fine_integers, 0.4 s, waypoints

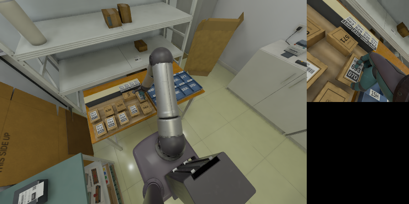R 585 -71 827, -14 0 -99, 99 3 -13, 34, tips 11 5 124, 22 64 124, 6 43 74, -9 40 66, -22 39 59. Base. Camera 5 119 1619, 49 -26 -83, -47 -88 0
58531,-7091,82721,-21226,-21781,1440,3366,1068,511,12389,2206,6415,12440,635,4338,7412,-948,4020,6612,-2169,3916,5912,0,0,0

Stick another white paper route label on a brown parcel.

58290,-7021,82341,-21176,-21768,1539,3205,1096,456,12460,1911,5975,12540,631,4343,7381,-948,4022,6625,-2143,3925,5851,1,3,3
